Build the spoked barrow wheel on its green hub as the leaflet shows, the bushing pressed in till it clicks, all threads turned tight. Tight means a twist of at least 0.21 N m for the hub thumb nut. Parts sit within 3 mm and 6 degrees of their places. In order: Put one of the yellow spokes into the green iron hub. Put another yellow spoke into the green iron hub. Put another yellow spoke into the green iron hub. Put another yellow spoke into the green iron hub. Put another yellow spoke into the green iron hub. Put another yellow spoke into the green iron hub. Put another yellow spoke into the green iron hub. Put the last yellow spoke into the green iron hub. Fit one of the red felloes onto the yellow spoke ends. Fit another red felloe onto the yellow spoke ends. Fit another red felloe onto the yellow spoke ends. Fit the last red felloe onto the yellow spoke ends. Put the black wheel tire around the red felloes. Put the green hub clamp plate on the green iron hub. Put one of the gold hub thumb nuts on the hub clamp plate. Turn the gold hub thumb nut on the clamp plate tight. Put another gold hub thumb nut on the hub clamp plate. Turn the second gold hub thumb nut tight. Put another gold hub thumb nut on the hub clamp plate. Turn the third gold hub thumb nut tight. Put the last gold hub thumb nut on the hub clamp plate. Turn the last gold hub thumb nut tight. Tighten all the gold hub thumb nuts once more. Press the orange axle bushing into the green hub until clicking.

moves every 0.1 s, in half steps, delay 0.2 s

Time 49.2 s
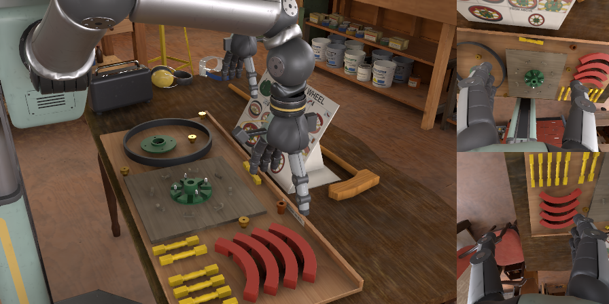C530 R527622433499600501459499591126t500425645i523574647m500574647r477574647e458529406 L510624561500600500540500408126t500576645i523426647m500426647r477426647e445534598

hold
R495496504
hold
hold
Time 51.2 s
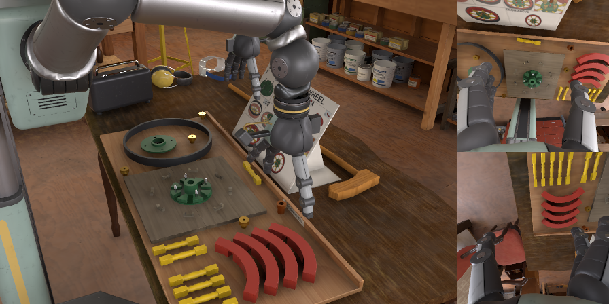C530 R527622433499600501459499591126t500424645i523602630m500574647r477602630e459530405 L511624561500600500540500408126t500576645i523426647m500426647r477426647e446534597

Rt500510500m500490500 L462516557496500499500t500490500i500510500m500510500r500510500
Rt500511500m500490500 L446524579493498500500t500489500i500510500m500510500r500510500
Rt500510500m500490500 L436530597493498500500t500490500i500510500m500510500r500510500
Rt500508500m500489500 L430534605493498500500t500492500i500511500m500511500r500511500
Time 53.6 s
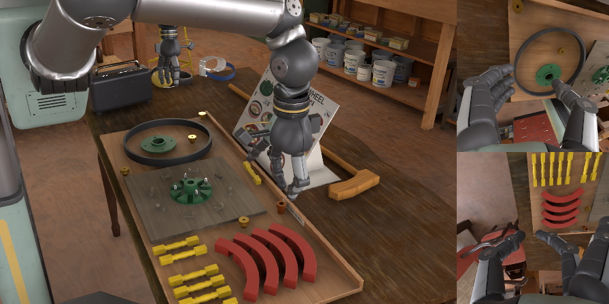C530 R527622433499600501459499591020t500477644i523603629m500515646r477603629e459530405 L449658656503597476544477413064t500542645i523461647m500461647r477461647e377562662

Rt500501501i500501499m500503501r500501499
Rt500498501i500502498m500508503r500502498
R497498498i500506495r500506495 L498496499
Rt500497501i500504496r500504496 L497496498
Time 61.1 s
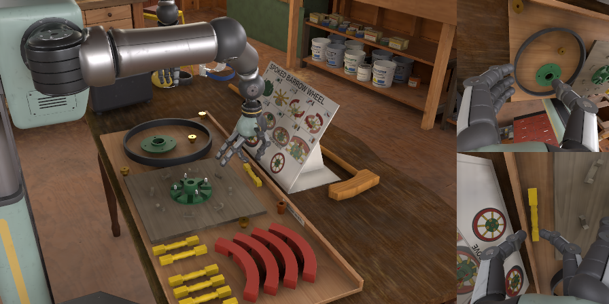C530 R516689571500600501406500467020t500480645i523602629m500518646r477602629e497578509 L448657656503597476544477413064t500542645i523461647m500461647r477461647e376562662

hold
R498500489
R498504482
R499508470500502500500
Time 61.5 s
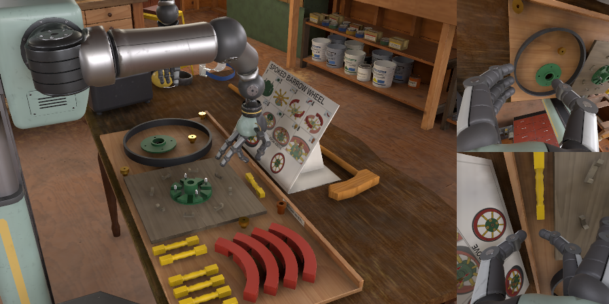C530 R516689571500600501406500467020t500480645i523602629m500518646r477602629e497578508 L448657656503597476544477413064t500542645i523461647m500461647r477461647e376562662

R499510463499502502500
R500510466
R499508474
R498504486
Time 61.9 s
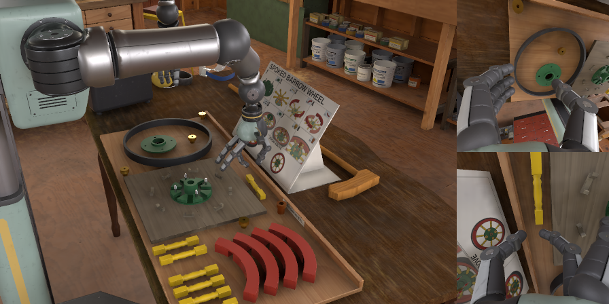C530 R516691565500600500405500468020t500480645i523602629m500518646r477602629e500578503 L448657656503597476544477413064t500542645i523461647m500461647r477461647e376562662

R499502494
Re496498509
hold
hold
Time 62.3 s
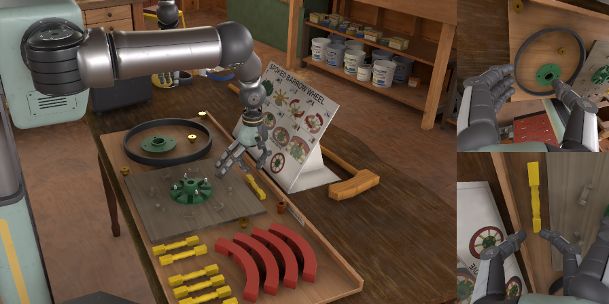C530 R516693563500600500405500468020t500480645i523602629m500518646r477602629e500578503 L448657656503597476544477413064t500542645i523461647m500461647r477461647e376562662

hold
R500498486
R501496474
R502496460
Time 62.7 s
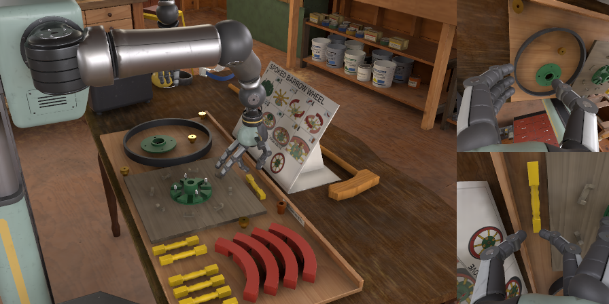C530 R516693563500600500405500467020t500480645i523602629m500518646r477602629e500577502 L448657656503597476544477413064t500542645i523461647m500461647r477461647e376562662

R505496452
R505498455
R503500465
hold
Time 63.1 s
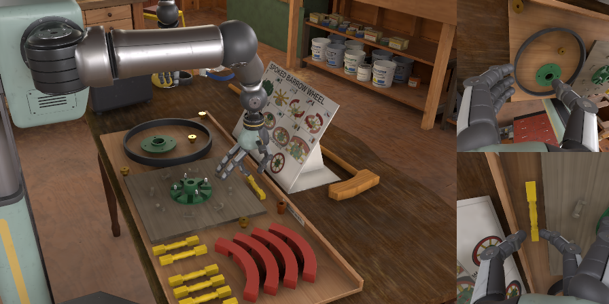C530 R518692554500600500405500468020t500480645i523602629m500518646r477602629e503576494 L448657656503597476544477413064t500542645i523461647m500461647r477461647e376562662

R499500494
hold
R500500497
hold
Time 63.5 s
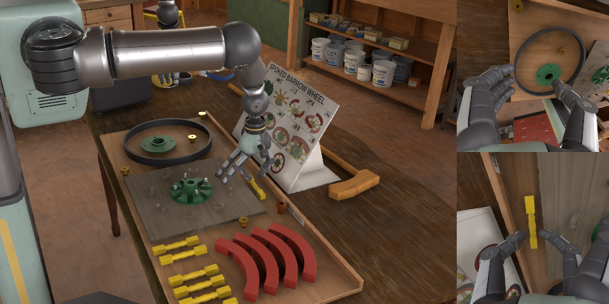C530 R518693551500600500405500468020t500480645i523602629m500518646r477602629e504576492 L448657656503597476544477413064t500542645i523461647m500461647r477461647e376562662

hold
R506512499500498497500
R512526504
R509528504500500500500
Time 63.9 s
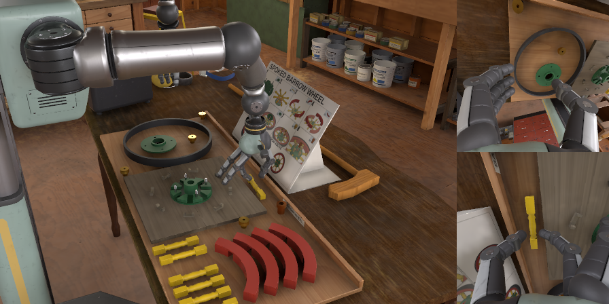C530 R519694551501600500406500467020t500480645i523602629m500518646r477602629e504577493 L448657656503597476544477413064t500542645i523461647m500461647r477461647e376562662

R504524501
R506512499
R507504500
R502502497
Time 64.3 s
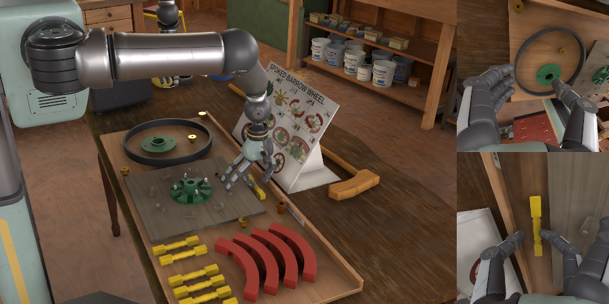C530 R520699552500600500406500467020t500481644i523602629m500519647r477602629e503580495 L448657656503597476544477413064t500542645i523461647m500461647r477461647e376562662

R496504495
R493510495t500497501
R492514494t500497501
R493508495i500499501
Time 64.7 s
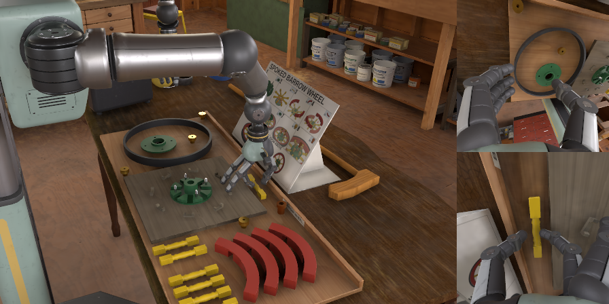C530 R520700552501600500406500467019t500482644i523602629m500519647r477602629e503581495 L448657656503597476544477413064t500542645i523461647m500461647r477461647e376562662

hold
Rt500497501m500503501
hold
Rt500500501i500500501m500501501
Rt500504500m500497501
hold
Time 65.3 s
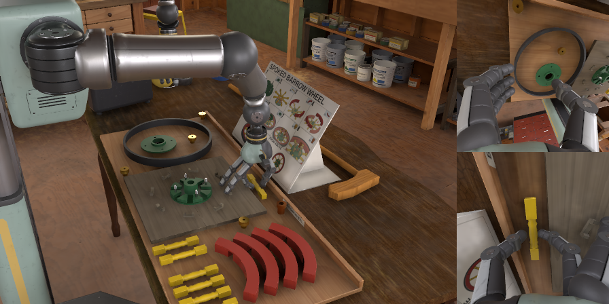C530 R519701552501600500406500467018t500480645i523603629m500516646r477602629e503582495 L448657656503597476544477413064t500542645i523461647m500461647r477461647e376562662

Rt500505500m500496501
Rt500501500m500499500
Rt500503499i500498502m500495498r500497503
Ri500496504r500496504
Rt500505498i500494505m500494498r500494505
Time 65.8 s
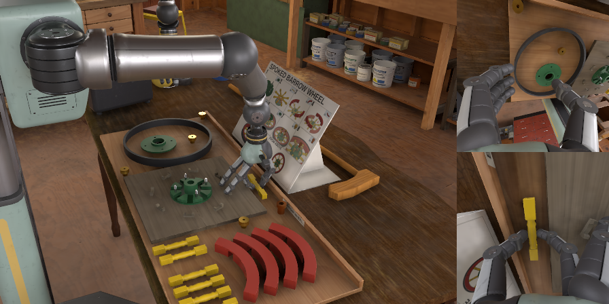C530 R519701552500600500406500467013t500483645i523603629m500513647r477602629e503582495 L448657656503597476544477413064t500542645i523461647m500461647r477461647e376562662

Rr500494505 L500498497
R500502497i500493506r500495504
Ri500494505r500494504
hold
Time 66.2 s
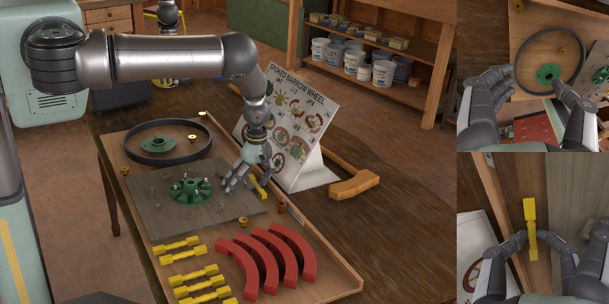C530 R519701552500600499406500467012t500483645i523602630m500513646r477596634e503582495 L448657656503597476544477413064t500542645i523461647m500461647r477461647e376562662

R500498497i500493506r500496503
R500494497i500494505r500495504
R501490498
R501476498i500494505m500494498r500497502
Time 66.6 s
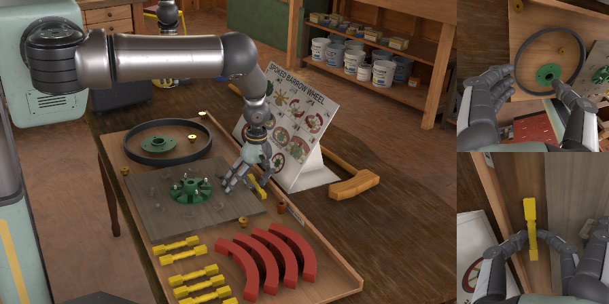C530 R519701552500600499406500467012t500483645i523601631m500513647r477594636e503582495 L448657656503597476544477413064t500542645i523461647m500461647r477461647e376562662

R500460497501498498500r500501499
R491442499501488498500
R483430500500474500500r500500499e500442497
R472436502497454500500
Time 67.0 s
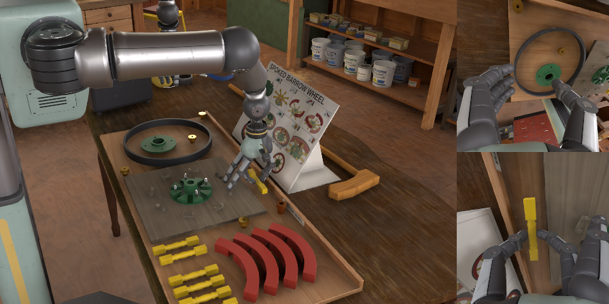C530 R519693552501600500407501463012t500484645i523595636m500513647r477592638e504576493 L449657656503597476544477413064t500542645i523461647m500461647r477461647e376562662

R462454502497436500500r500497502
R455476505499422502500
R452492505499414502500
R449500506496412502500e493494520
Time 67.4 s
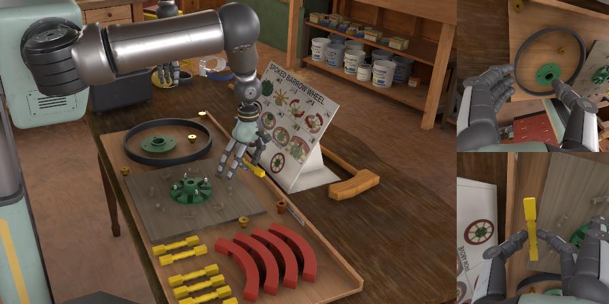C530 R511683553501600500433501426012t500484645i523595636m500513647r477590639e503565493 L448657656503597476544477413064t500542645i523461647m500461647r477461647e376562662

R448500507496412502500e493496520
R448500507497412500500
R449500506499410502500e493494517
R449500506499410502500e493498517
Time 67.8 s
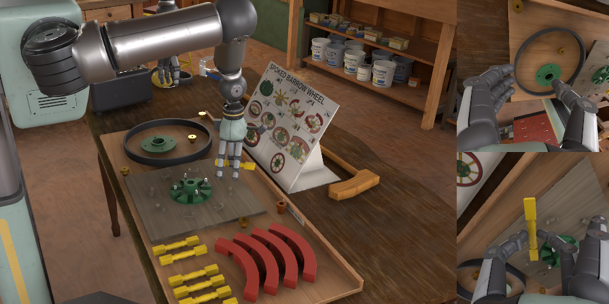C530 R500683555501600499493500400012t500484645i523595636m500513647r477589639e501562497 L449657656503597476544477413064t500542645i523461647m500461647r477461647e376562662

R450502504497414500500
R457512506497424500500e491506526
R465524505499436502500e497526518
R476532503499456502500e497532518
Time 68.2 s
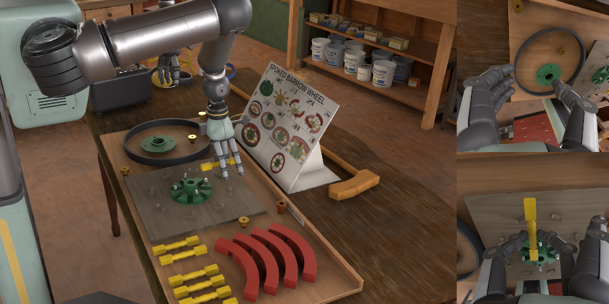C530 R489684557501600500554499416012t500484645i523595636m500513647r477589639e499561502 L448657656503597476544477413064t500542645i523461647m500461647r477461647e376562662

R486534500500474500500e497524515
R494524498e497516510
R497514498500496500500e499512504
R498506499 Le508494499
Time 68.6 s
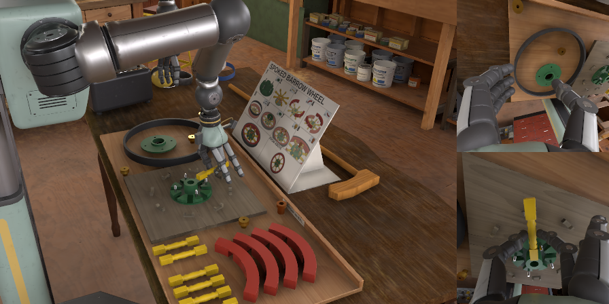C530 R486691557500600500572499430012t500484645i523595636m500513647r477589639e498566505 L448657656503597476544477413064t500542645i523461647m500461647r477461647e376562662

hold
L500496497500500500500
hold
hold
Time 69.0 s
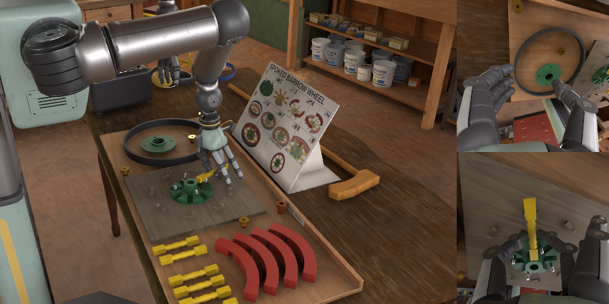C530 R486692557500600500572499431012t500484645i523595636m500513647r477589639e498567505 L448657656503597476544477413064t500542645i523461647m500461647r477461647e377561661

R495502497
R490506497503498500500e506518492
R492506497e507524490
R495504497e505520493
R498504496e503518495
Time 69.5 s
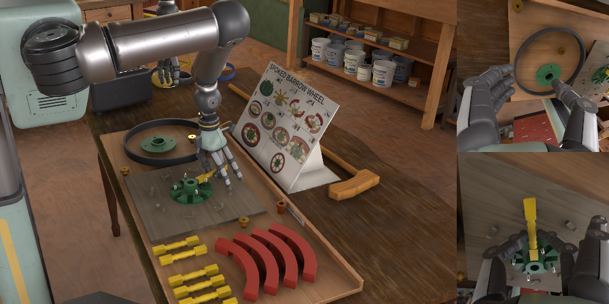C530 R485693558500600501573500432012t500484645i523595636m500513647r477589639e499569504 L448657656503597476544477413064t500542645i523461647m500461647r477461647e377561661

R497506498e503520495
R500506497e507522490
R501506496e504524491
R498504499
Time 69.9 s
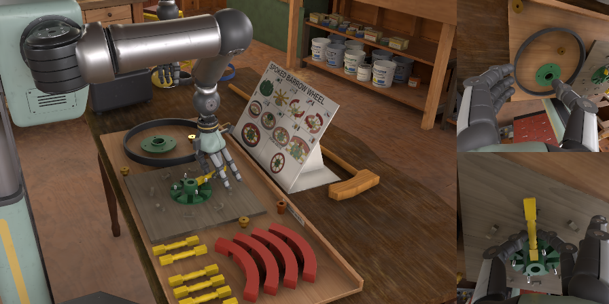C530 R484694557501600501573500432012t500484645i523595636m500513647r477589639e500574502 L448657656503597476544477413064t500542645i523461647m500461647r477461647e377561662

R496504499500498500500
R496506499
R497508498
R496504495
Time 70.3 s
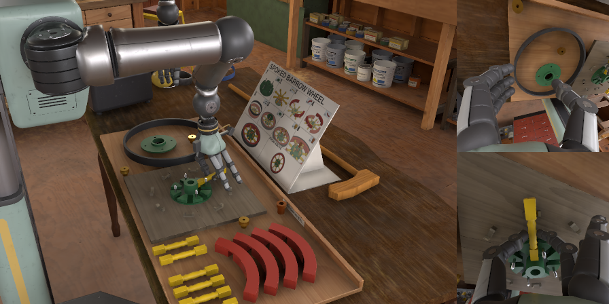C530 R485696557501600500573500432012t500484645i523595636m500513647r477589639e500576502 L448657656503597476544477413064t500542645i523461647m500461647r477461647e377561661

hold
hold
hold
Rt500501500m500496499
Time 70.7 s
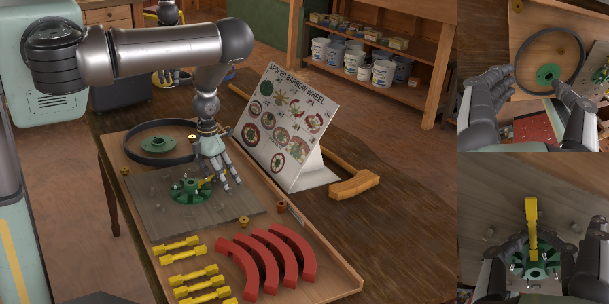C530 R484696557501600500573500432012t500484645i523595636m500514647r477589639e500576501 L448657656503597476544477413064t500542645i523461647m500461647r477461647e377561661

R497498498t500499500m500499500
R497496498m500501500
R498492496t500499500
R500486497t500499500m500501500
R500482497t500498500
R498476499t500497500i500502498m500504500r500504497
R500470497i500505496r500508494
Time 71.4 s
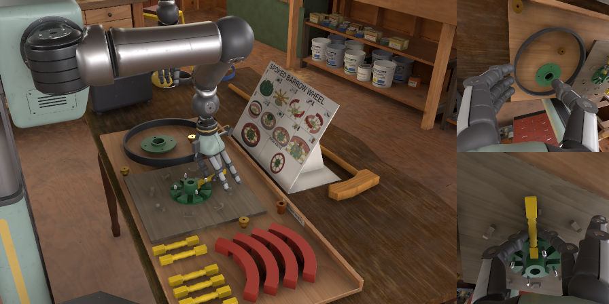C530 R484694557501600500573500432014t500483645i523595636m500515647r477589639e501574501 L448657656503597476544477413064t500542645i523461647m500461647r477461647e377561661

R501472481500502500500r500510492
R502478460499504502500i500504497r500509493
R503480431499506504500t500499500i500504496r500506495
R507480404499508504500i500504496r500504497
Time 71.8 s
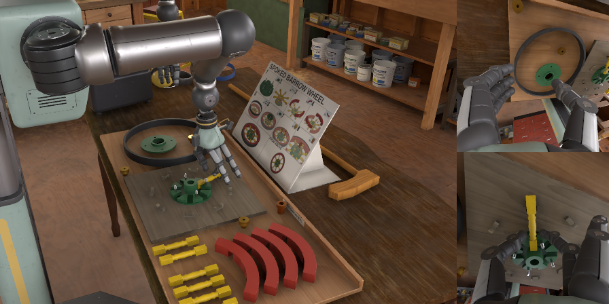C530 R484689554500600500573500431020t500481645i523598633m500519647r477597634e502570496 L448657656503597476544477413064t500542645i523461647m500461647r477461647e377561661

R508488381497510505500
R508496368497512505500i500503498r500502499e516508374
R507498365498512506500e506522360
R507500365497510508500i500504496e493528358
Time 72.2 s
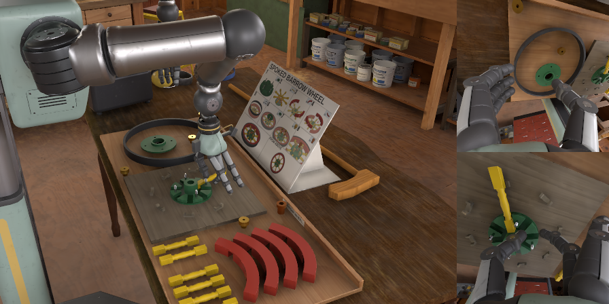C530 R486686532497600499568501427021t500480645i523598633m500519647r477602629e507568473 L448657656503597476544477413064t500542645i523461647m500461647r477461647e377561661

R508500364495510507500e480526356
R507500363495512507500e464526357
R507498365497512505500
R507498365497512505500e439512371
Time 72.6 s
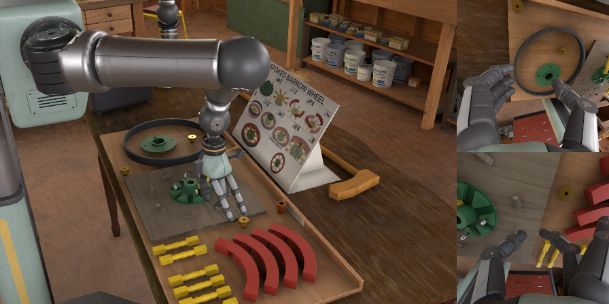C530 R488686503493600497561502421021t500480645i523601630m500519647r477603629e503574440 L448657656503597476544477413064t500542645i523461647m500461647r477461647e377561661

R508500364494512505500e430518377
R509500367494512505500e423514394
R508500364495512507500e417508402
R509500367497510505500
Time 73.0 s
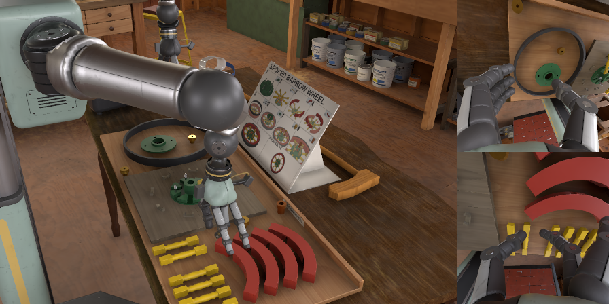C530 R491686473489599495554502416021t500480645i523602629m500519647r477603629e487577412 L448657656503597476544477413064t500542645i523461647m500461647r477461647e377562661

R509500367495512504500
R509502369494512505500
R509512387495510504500
R507522404495508504500
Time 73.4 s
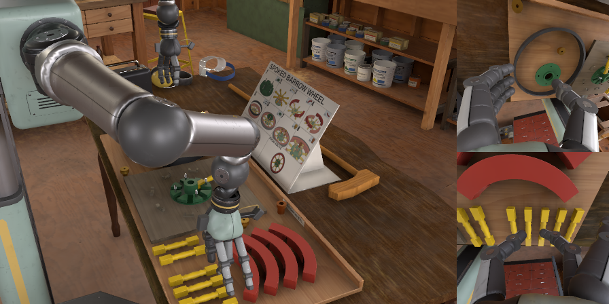C530 R493686443484599493546501411021t500480645i523602629m500519647r477603629e468579395 L448657656503597476544477413064t500542645i523461647m500461647r477461647e377561661

R503526433
R501526464497502500500
R500518486
R500508497 L497500500
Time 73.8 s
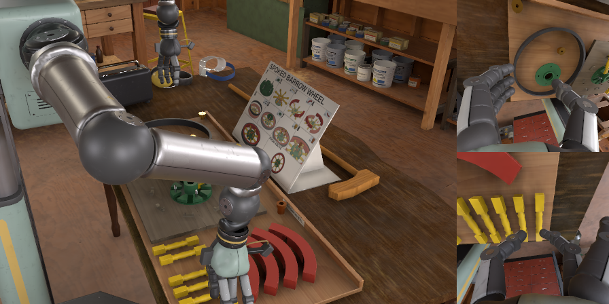C530 R495691425481598492542500409021t500480645i523602629m500519647r477603629e462580392 L449657656503597476544477413064t500542645i523461647m500461647r477461647e377561661

hold
hold
hold
hold
